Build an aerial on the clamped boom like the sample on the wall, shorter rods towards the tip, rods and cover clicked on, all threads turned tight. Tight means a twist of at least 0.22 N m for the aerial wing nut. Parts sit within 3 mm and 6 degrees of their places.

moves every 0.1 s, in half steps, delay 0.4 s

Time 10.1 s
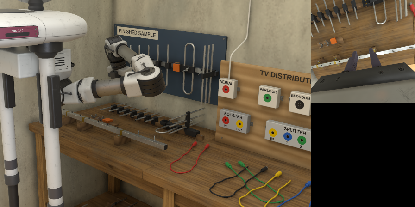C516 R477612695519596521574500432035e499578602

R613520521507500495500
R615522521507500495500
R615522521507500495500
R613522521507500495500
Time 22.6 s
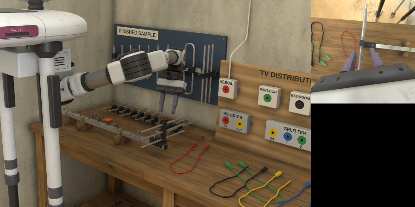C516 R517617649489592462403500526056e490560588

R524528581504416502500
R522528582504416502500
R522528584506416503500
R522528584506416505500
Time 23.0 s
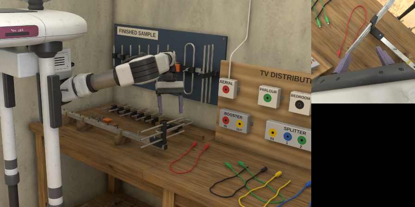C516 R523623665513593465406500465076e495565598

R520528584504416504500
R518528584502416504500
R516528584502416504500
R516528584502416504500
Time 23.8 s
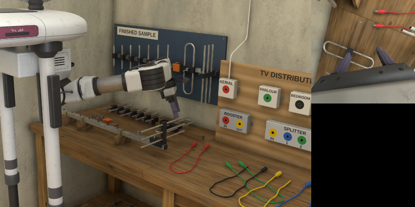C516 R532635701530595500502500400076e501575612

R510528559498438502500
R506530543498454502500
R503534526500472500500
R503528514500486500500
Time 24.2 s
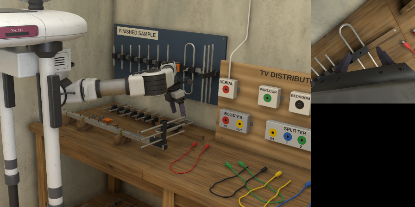C516 R535641718522596515557500418076e502582621

R502514504
hold
hold
hold
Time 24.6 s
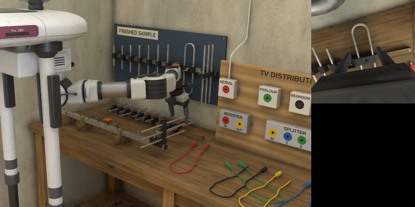C516 R536647724517597519575500434076e503587626

R502514498e500516496
R504530496502502500500
R504538496
R502534498500500500460
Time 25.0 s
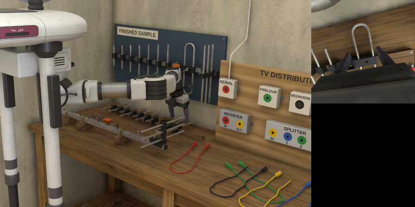C516 R536648724517597519575500434076e503587626

R500524500500500500460
R498510502500500500460
R500502500500500500460
R500500500500500500490
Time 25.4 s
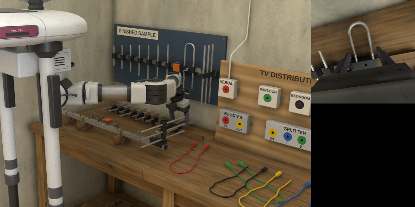C516 R537654724517597520574500433076e503592626

R500500500500500500490
R500500500500500500490
hold
hold
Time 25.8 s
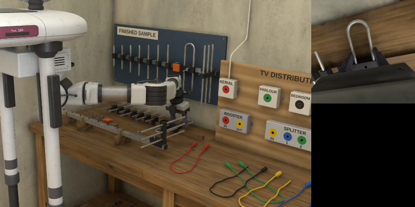C516 R537656724517597520574500433058e503593626

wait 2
R500482500
R496464496
R484454478
R470456457
R454462435
R443466422
R438472416
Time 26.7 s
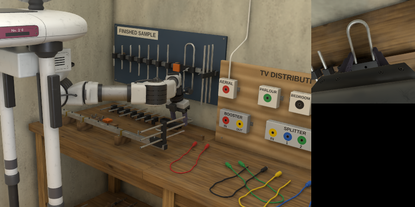C516 R536651723517596520574500433058e503589623

R436474415
R436474415
R438474414e472490417
R438474414e466490414
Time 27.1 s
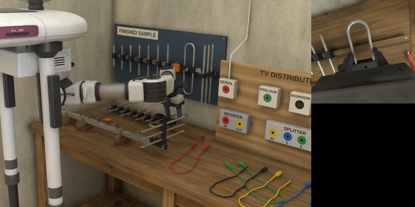C516 R526643709518596520574500433058e501584606

R436476415
R438476416
R440478418
R447490429
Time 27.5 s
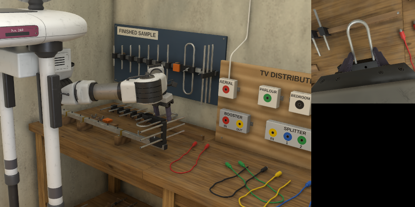C516 R512638691518596520575500433058e495581587

R457502444
R475518465
R489526485
R496520496
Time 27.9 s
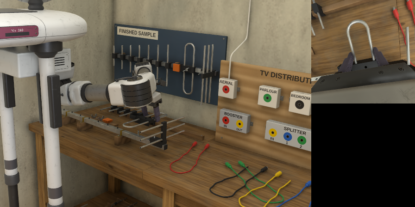C516 R499633674518596520575500433058e485578571

hold
hold
hold
R502512500
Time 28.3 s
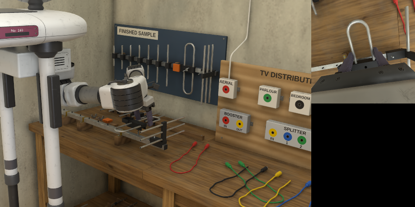C516 R495637668517597519575500433058e482580566

R504522498
R504526498
R502526498
R500530500
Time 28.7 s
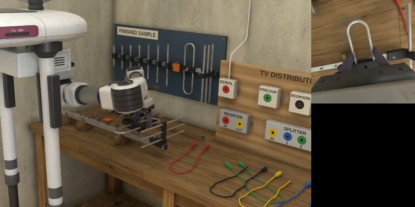C516 R495638667517597519575500433058e482581566

R498532500
R500520500
R500506500
hold
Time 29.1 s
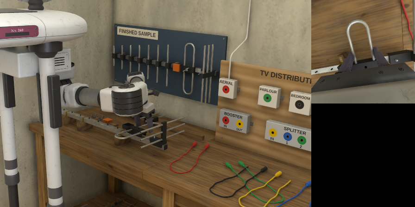C516 R495644667517597519574500433058e482584566

hold
R500502500500500500513
hold
hold
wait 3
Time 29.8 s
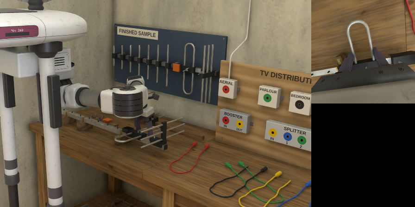C516 R495647667517597519575500433058e482585566

R500488500
R500468500
R495460508
R484464523498500502500
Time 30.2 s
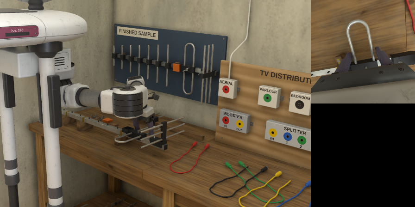C516 R495647667517597519574500433071e482585566

R468478545496498504460
R451492568493498505460e554484584
R440502583493500505460e562492608
R435506586493500505500e557490620
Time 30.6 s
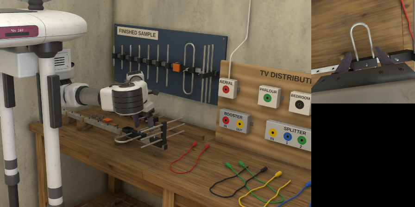C516 R494640669517597519574500433071e484581568

R435508588495500506460
R435508588495500506500
R435510588493500505500
R435510588493500505500
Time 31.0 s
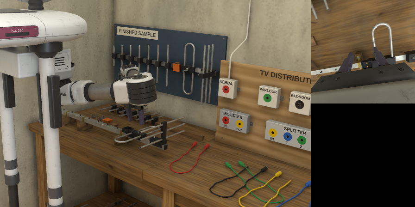C516 R482640686513598514575500434044e495578590

R435510588495500506500
R435508586495498506500
R435508588493498505500
R435510588493500505500
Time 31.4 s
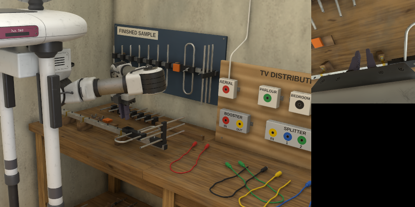C516 R468641705509599510575499434018e501576618

R435510588495500506500
R437510588495500506500
R440512585495500506500
R445516575495500506500
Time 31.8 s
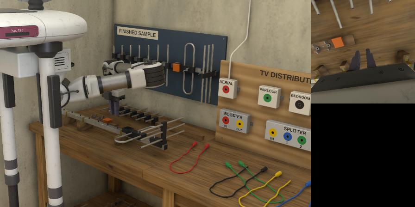C516 R455643724505600505575499434018e499577645

R456522558
R472528540498498502500
R486526521
R495514508
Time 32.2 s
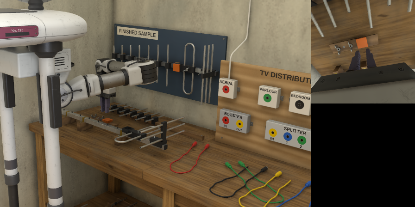C516 R442646741501600501575500434018e491580666

R498502502
hold
hold
R504510502500502500500
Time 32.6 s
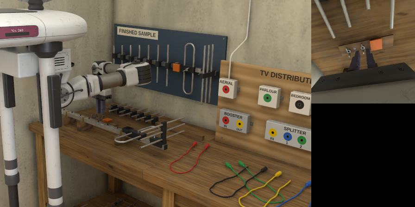C516 R438651747500600500576499435018e487583673

R506522503500504500500
R504526502
R502524500502502500482
R500516500
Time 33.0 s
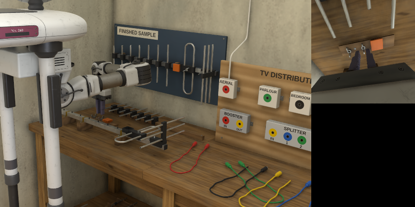C516 R438651747500600500575500434018e487584673

R500508500
hold
hold
hold
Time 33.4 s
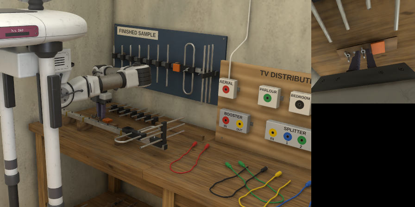C516 R438656747500600501574500433016e488586673

hold
R505478492
R514456483
R530448457
R547456432e537484429
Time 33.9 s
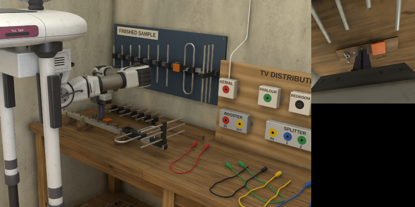C516 R438656748500600501574500433003e488586673

R556466415e543488408
R561476409498500502500e540486397
R563482408e535486391
R565484406
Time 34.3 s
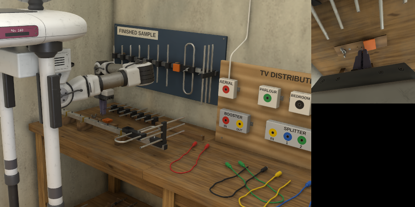C516 R444647739500600501574500433003e493581663

R563484406
R563484406
R563482408
R565484408
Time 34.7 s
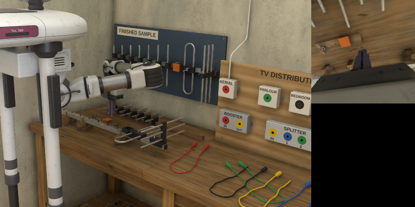C516 R457643720500600501574501433003e500579640

R563484408
R563484408
R563484408
R565484408
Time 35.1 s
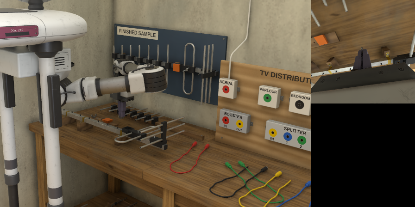C516 R471639699500600501574501433003e501577614

R565484406
R563482408
R563484408
R563484408498498498500
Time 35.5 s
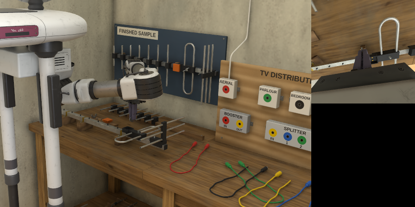C516 R484636679500600500574501433003e495578590

R561490413
R553498425
R539512446
R523522466
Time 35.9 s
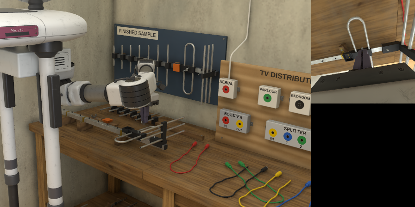C516 R498632659500600500575500434003e485579570

R509518485
hold
hold
hold
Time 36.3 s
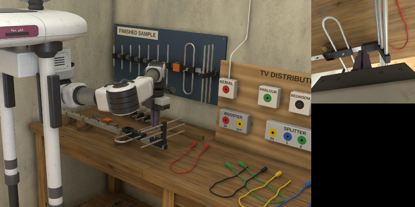C516 R506634647500600500575500434003e478582562

R496506498502502500500
R493514493
R493518493
R496516496
R498514498
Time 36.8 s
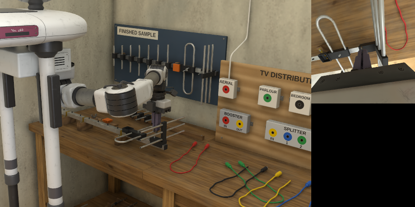C516 R507635646500600500575500434003e478582561

R498514498500508500500
R500516498500544502500
R500516498500582504500
R500516500498604502500
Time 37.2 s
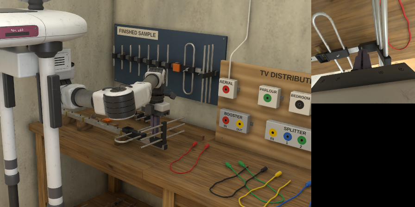C516 R505638645500600501574500433003e476584559

R500506502500608500500
R500506502500608500500
R500506500500606500500
R500506500500606502500
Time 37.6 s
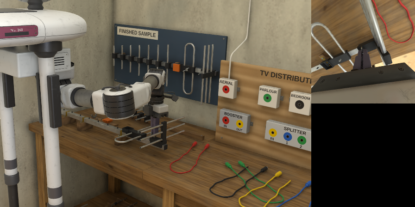C516 R505639645500600500543500410003e476582559

R500506500500600502500e500494502
R500506502500564500500
R500506502502526500500
hold
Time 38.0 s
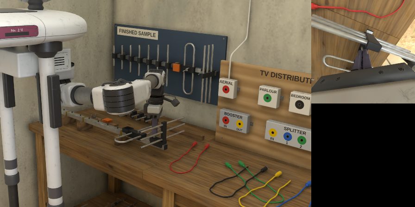C516 R505639645500600500467500406003e476578560

hold
R500506500500500502535
hold
hold
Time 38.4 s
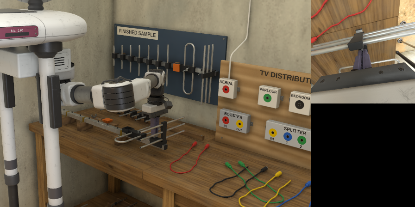C516 R505639645500600500433500425003e476578560

hold
hold
R500500502
hold
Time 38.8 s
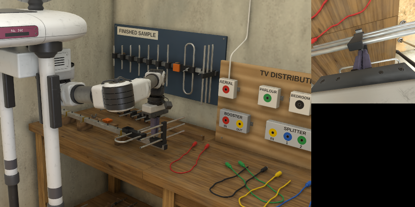C516 R505639645500600500433500425003e476578560

hold
R502500500
R506500505
R507500513
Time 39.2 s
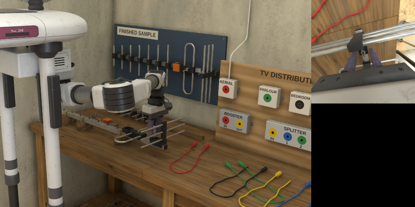C516 R505640645500600500433500425038e476578560

R498500524
R491500535
R499500536
R517500530
R533500513
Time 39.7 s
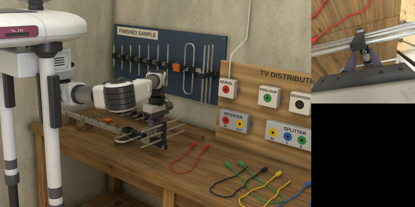C516 R506640647500600500433500425038e478578562

R543500496
R538500478
R532500463
R508502461500498498500
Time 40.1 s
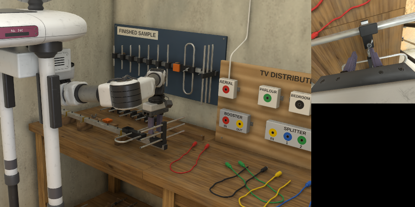C516 R507640653499600500433499425038e482578567

R485502468
R467500485
R460500502
R461500524
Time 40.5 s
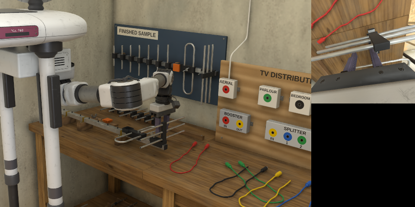C516 R514640648499600500433500426038e479579564

R470500537
R492500539
R515500532
R533500515
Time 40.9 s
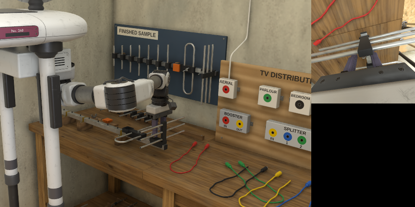C516 R508640646501600500434500425038e478578562

R542502498
R538502478
R532502463
R510502461
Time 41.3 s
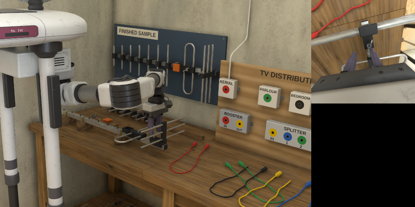C516 R507640653500600500434500425038e482578567

R485500466
R467500483
R460500500
R461500524
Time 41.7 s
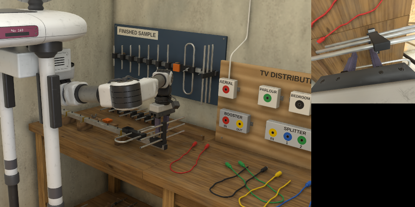C516 R513640648500600501433500425038e479579564

R472500538
R492500539
R515500532
R533500515
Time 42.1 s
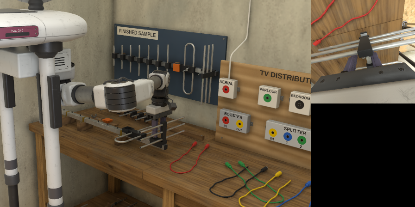C516 R508640646500600500434500425038e478578562

R542500498
R540502478
R531502465
R508502461
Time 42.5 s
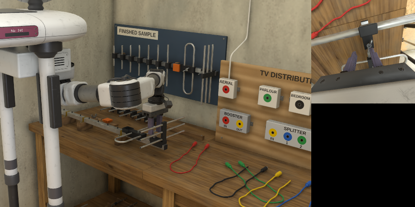C516 R507640653500600500434500425038e482578567

R487500467
R469500483
R460500500
R460500522
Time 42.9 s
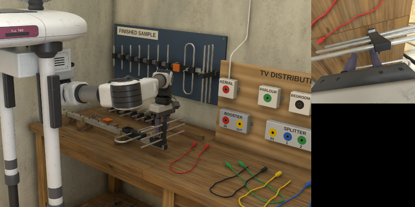C516 R513640648500600500434500425038e479578564

R470500537
R490500541
R513502533
R531502517
